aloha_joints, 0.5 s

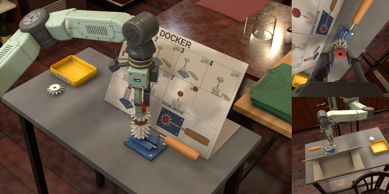R joints -6 106 71 96 72 106 154, 571 -342 971, 0 0 -100, -94 -34 0, 36. Torso joints 579. Camera -169 -798 1723, 66 39 -64, 52 -85 1
[-0.107, 1.849, 1.247, 1.683, 1.248, 1.847, 2.696, 0.30, 0.579]

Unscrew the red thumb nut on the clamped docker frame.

[-0.110, 1.859, 1.255, 1.682, 1.240, 1.837, 2.602, 0.21, 0.579]
